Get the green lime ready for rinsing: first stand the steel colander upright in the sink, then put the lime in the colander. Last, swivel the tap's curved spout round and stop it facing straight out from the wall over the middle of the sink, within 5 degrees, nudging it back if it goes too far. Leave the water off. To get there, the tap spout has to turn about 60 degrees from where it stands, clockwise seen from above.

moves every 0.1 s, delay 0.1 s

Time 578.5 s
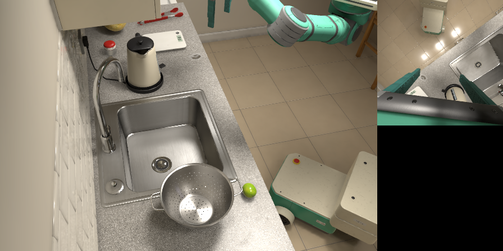C547 R528691582500600500448500415128e577652505

hold
R499501495500499500500
R497503486499498500500
R494506474498496500500
R492509463497495501500e514505482
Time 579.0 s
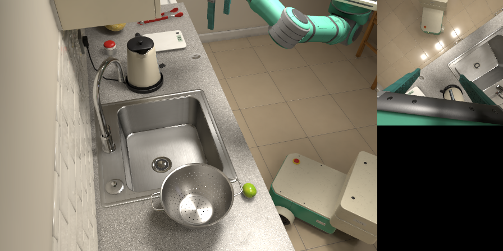C547 R527692577500600499450499413128e579654502

R491510453497494501500e519505478
R490511450497493501500e525495478
R489512448497492501500e528490481
R490511448496492501500e524495483
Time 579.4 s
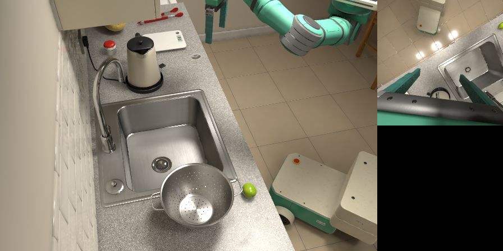C547 R524696558499600495458495409128e586654495

R489512448496493501500e518504484
R489511448496493501489e515507485
R490512448496492501500e515507486
R490511448496492501485e513506488
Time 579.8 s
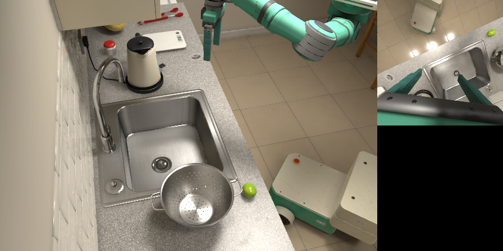C547 R518702533499599489470489405117e596655487

R489512448496493501500e512506490
R489511448496493501485e510506491
R489512449496493501500e509506492
R490512448496493501485e508506493
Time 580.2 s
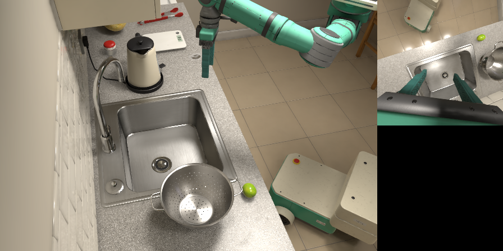C547 R515706513500599485479485403087e599657483

R490512448496492501500e506506494
R489511449496492502486e504506496
R489511449496493502500e502507497
R490512448496493501484e500507498
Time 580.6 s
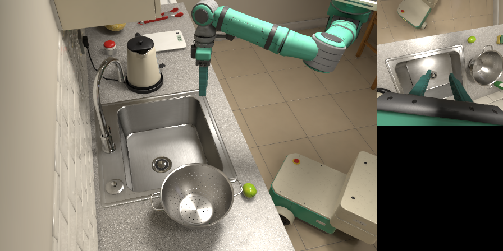C547 R510712488500598479492479402058e602661481

R490514448496493501500e497508499
R489515449496493501500e495509500
R490516450496493501500e493510501
R490517451495493501500e492511501
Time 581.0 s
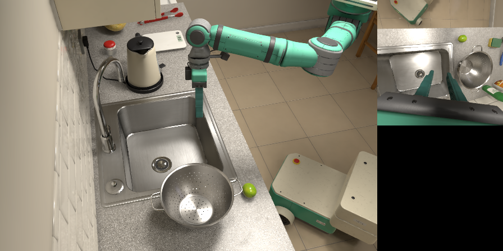C547 R506719466503597475502475403042e600665481

R490520452496494502500e491513502
R491524454497496501500e490515502
R492528457498497501500e490517502
R493531464
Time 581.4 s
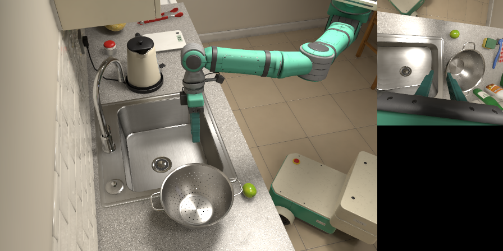C547 R502729446504596472510472405042e595671482

R495529473
R497524484
R498514493
R499506498
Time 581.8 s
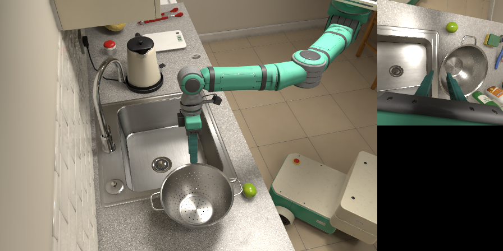C547 R501739438503596471510471405042e593678482

hold
hold
hold
hold
R500508498
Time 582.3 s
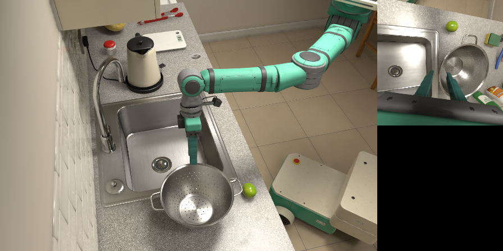C547 R501739438503596471510471405042e593678482

R501518495
R501529491
R501533490e500516498
R501530491
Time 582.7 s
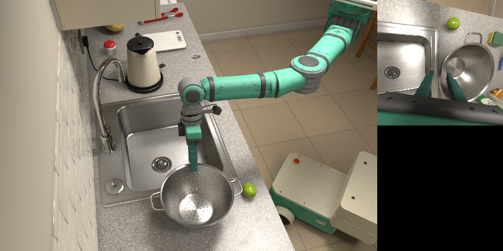C547 R501748435503596471510471405042e593682481

R501521494
R500511497
R500503499
hold
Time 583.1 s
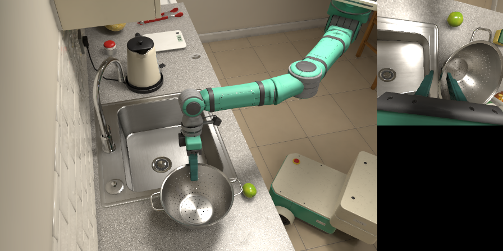C547 R502756432503596471510471405042e592687481

R500499500500500500460
R500500500500500500460
R500500501500500500467
R500500501
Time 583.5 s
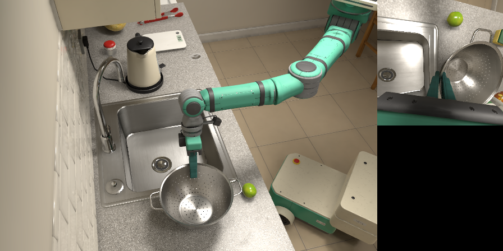C547 R502756432503596471510471405008e593687481

hold
hold
R500495500
R500488500
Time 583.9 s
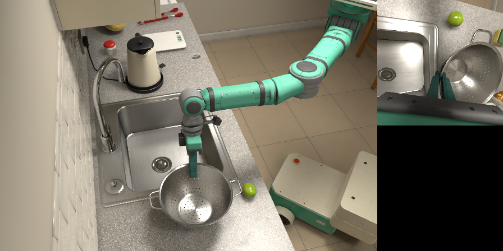C547 R502756432503595470510470405008e593687481

R500480500
R500476500
R500476500
R500482500498500500500
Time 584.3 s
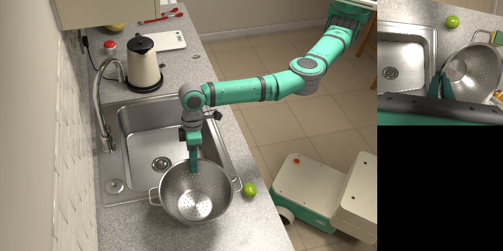C547 R502747433503596472510472404008e592683482

R499490499
hold
R500498500498500500500
hold
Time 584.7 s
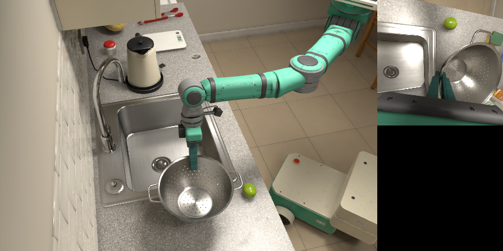C547 R502745433503596472510472405008e592682482

hold
R498498507498501500500e501495500
R496498517498503500500e503494498
R493497528498506500500e506495497
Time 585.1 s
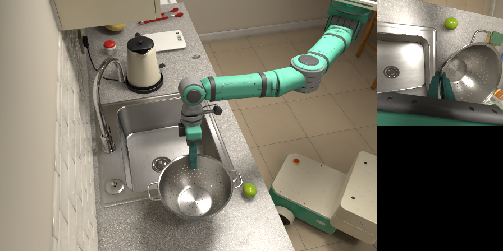C547 R501745435503596471509471405008e593681481

R492497537499507500500e506496497
R490496547499508500500e504495498
R489496552499509500500e502495500
R488496554499510500500e499495502
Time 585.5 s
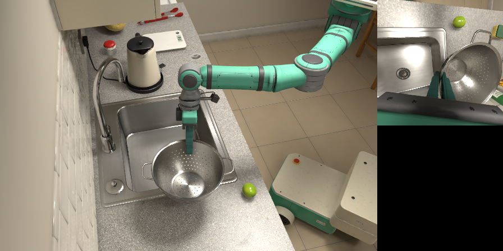C547 R497744452499595470499470405008e595679480

R488496554499510501500e496495504
R488496555499509501500e493495505
R489496554499509500500e490496507
R488498554499510500500e488497509
